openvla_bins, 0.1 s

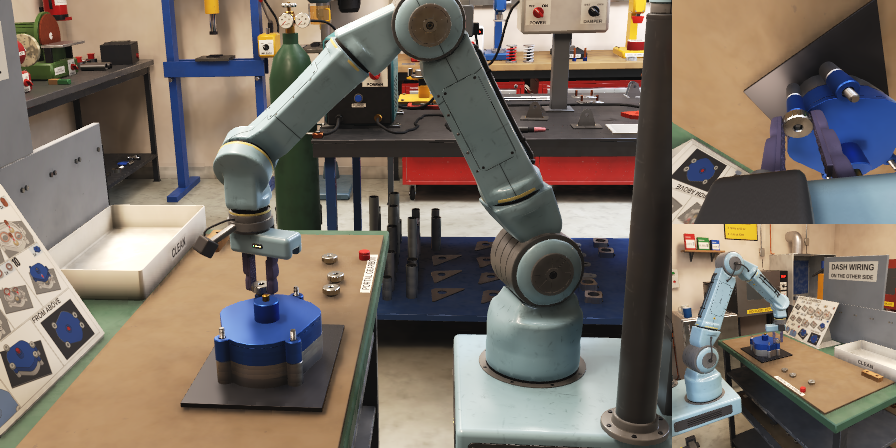R -126 90 1270, 3 95 31, 88 12 -45, 27. Base. Camera 563, -3 -95 -30

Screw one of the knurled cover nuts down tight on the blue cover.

130 128 130 129 168 142 1 128 128 128
